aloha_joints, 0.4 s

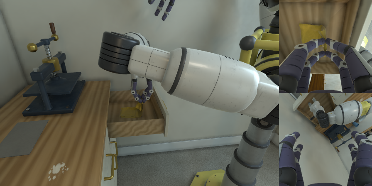R joints 159 10 -123 81 -27 60 136, 654 87 1360, 39 42 -82, -20 91 37, 202, tips 29 -117 235, 29 116 235, -29 116 235, -29 -116 235. L joints 107 30 -107 99 -77 81 -69, 681 179 807, -2 3 -100, -71 -71 -1, 0, tips 30 10 236, 29 -14 236, -29 -13 236, -29 10 236. Torso joints 483. Camera 82 948 1350, 56 -69 -46, -78 -62 -1
[1.872, 0.518, -1.874, 1.733, -1.338, 1.420, -1.201, 0.00, 0.030, 0.010, 0.236, 0.029, -0.014, 0.236, -0.029, -0.013, 0.236, -0.029, 0.010, 0.236, 2.769, 0.179, -2.139, 1.414, -0.477, 1.050, 2.378, 1.00, 0.029, -0.117, 0.235, 0.029, 0.116, 0.235, -0.029, 0.116, 0.235, -0.029, -0.116, 0.235, 0.483]

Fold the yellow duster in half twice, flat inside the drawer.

[1.865, 0.557, -1.890, 1.822, -1.389, 1.329, -1.145, 0.00, 0.030, 0.000, 0.232, 0.029, 0.001, 0.230, -0.029, 0.002, 0.230, -0.029, -0.003, 0.230, 2.770, 0.176, -2.139, 1.410, -0.477, 1.054, 2.378, 1.00, 0.029, -0.117, 0.235, 0.029, 0.116, 0.235, -0.029, 0.116, 0.235, -0.029, -0.116, 0.235, 0.482]
